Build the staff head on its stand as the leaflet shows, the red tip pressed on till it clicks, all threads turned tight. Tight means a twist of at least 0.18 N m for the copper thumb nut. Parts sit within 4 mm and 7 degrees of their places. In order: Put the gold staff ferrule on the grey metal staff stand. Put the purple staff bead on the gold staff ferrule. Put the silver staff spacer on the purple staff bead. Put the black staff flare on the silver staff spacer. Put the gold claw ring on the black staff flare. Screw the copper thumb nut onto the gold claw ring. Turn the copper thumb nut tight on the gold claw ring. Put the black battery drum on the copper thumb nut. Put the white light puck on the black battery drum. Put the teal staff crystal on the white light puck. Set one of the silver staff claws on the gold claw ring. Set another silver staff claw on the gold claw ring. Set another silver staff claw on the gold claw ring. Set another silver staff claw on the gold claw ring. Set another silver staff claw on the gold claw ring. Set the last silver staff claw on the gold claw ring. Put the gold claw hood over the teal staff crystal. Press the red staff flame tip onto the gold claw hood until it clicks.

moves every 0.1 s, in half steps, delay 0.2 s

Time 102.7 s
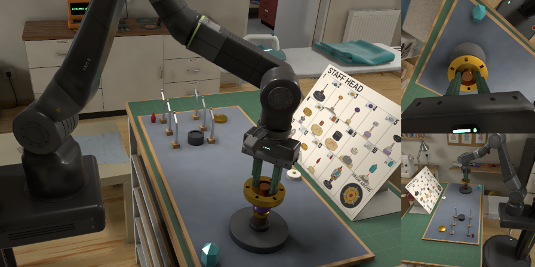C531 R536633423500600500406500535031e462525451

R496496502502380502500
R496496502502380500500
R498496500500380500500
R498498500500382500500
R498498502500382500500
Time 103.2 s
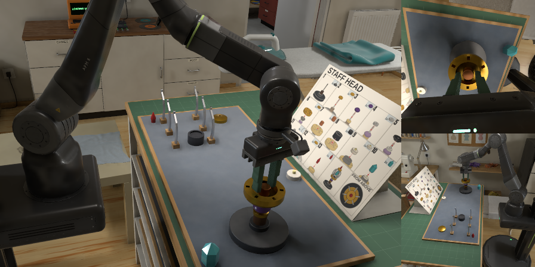C531 R535633423500600501427500432032e462525451

R498498502500380500500
R496498502500380500500
R496498500500382500500
R498498502502382500500
R498498502502380500500
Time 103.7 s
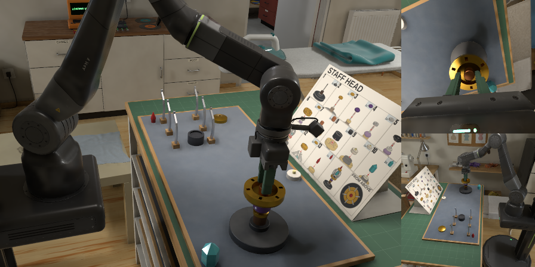C531 R535633423499600500528500404032e462525451

R498498502500380500500
R498498502500382500500
R498500502500392500500
R496502500500404498483
R496504500500428498500
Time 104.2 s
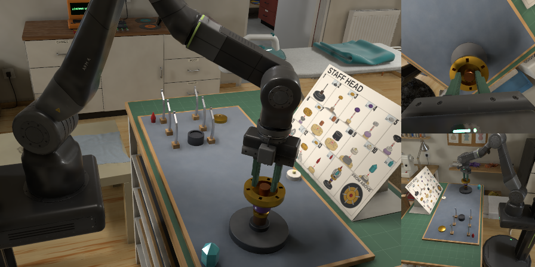C531 R536633423499600500598501480032e462525451

R498502500500454500500
R498502500500490500500
R498502500500526500500
R496502500500562500500
R496502500500586500500
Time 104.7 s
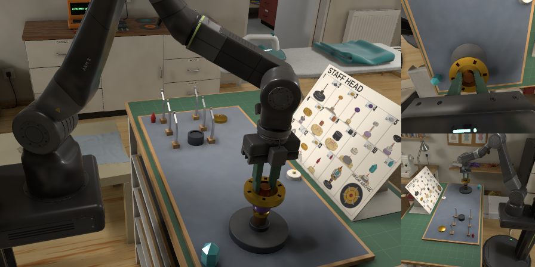C531 R536633423499600500598501522025e463526451

R496502500498602500500
R494502500498610500500
R492502500500614500500
R492502502500616500500
R490502501500616502500
